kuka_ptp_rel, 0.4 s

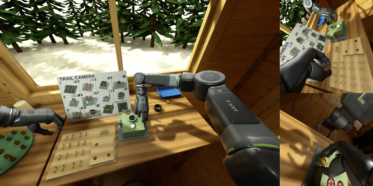R joints 94 24 -105 74 127 -97 -123, 432 -123 86, 0 1 -100, -98 17 1, 34, tips 15 22 124, 24 71 126, 6 72 125, -10 40 66, -22 39 59. L joints 99 83 -92 119 109 -60 -28, 379 290 171, 0 1 -100, -51 86 1, 13, tips 15 -33 125, 24 -61 126, 7 -61 126, -10 -41 66, -22 -39 59. Torso joints 293. Base. Camera 96 -17 565, 74 -17 -65, -22 -98 1

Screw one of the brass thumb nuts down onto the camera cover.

R: PTP_REL {A1 3.00, A2 -7.60, A3 -4.12, A4 5.47, A5 -15.48, A6 -9.65, A7 -34.38}
R: GRIP(34.1)
L: PTP_REL {A1 -0.06, A2 -0.05, A3 -0.06, A4 0.10, A5 -0.15, A6 0.11, A7 0.14}
L: GRIP(12.2)
